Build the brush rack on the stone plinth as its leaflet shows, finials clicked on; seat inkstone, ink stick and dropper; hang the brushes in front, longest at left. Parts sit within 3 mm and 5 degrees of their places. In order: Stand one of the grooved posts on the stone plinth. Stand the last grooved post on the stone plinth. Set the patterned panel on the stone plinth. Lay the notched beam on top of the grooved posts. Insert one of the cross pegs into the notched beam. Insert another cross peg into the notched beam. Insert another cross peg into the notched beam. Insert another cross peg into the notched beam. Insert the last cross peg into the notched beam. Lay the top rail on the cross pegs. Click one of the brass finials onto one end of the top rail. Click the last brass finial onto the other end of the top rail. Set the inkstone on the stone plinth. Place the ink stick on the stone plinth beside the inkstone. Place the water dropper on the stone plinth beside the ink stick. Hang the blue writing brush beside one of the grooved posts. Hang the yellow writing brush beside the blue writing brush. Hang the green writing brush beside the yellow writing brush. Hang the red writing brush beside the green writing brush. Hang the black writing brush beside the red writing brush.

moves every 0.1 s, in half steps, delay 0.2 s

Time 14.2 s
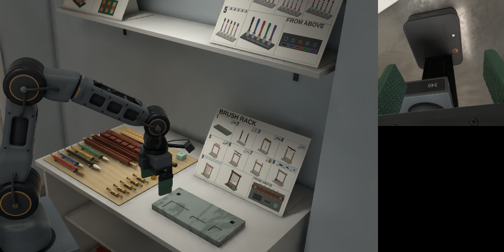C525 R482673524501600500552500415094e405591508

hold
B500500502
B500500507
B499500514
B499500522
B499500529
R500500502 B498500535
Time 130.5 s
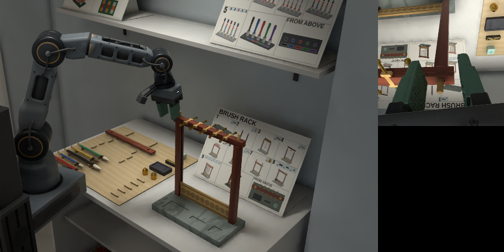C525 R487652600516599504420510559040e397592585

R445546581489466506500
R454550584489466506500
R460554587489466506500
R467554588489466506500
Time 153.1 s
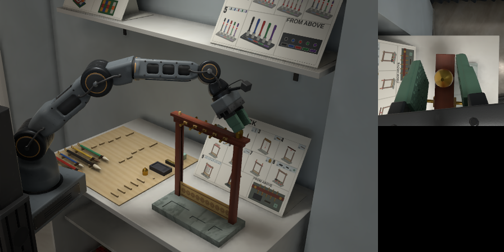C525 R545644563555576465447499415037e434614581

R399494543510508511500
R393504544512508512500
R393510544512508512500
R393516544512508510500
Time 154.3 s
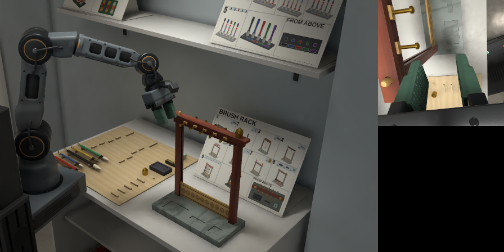C525 R483656594535592480438507421037e387590584

R454580570510496513500
R462582570510496515500
R470582571510496515500
R475584575508496515500
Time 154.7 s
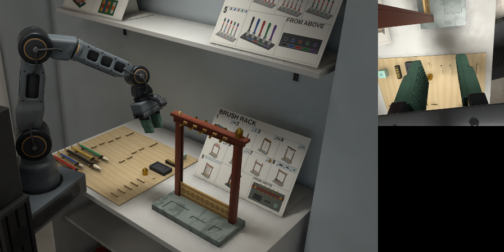C525 R474671606528595487440507420037e387590585

R479584574508498515500
R483586573508502513500
R484586571508504513500
R484588571508504515500
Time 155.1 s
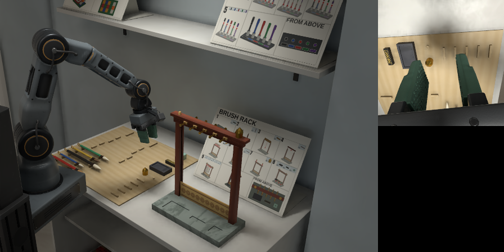C525 R469691624517598493440505420037e400594594

R486588569508504513500
R485590565506506513500
R485592561506508513500
R486590553506506511500
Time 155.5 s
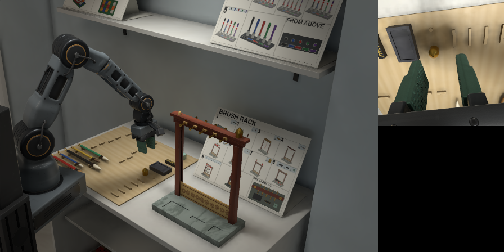C525 R466708637509600497438503422037e409599603

R488586542503506508500
R494568525503504504500
R499546510
R500522502
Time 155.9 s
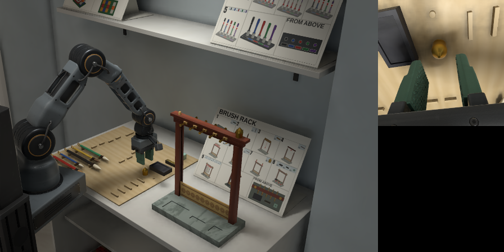C525 R463726648501600499434500425037e419610614

hold
hold
hold
R502516500
R502532500
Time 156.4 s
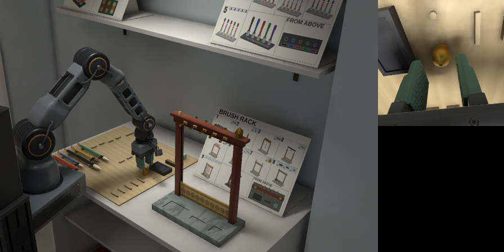C525 R463731648501600500434501425037e422614617

R500540498
R500534498
R500520500
hold
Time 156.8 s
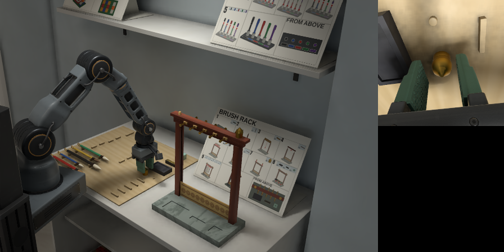C525 R463736648501600500434501425037e424617619

R500500500
R500500500500500502464
R500500500
hold
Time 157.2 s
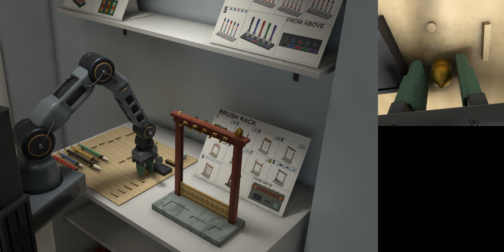C525 R463739648501600500434501425037e425619620

hold
hold
hold
hold
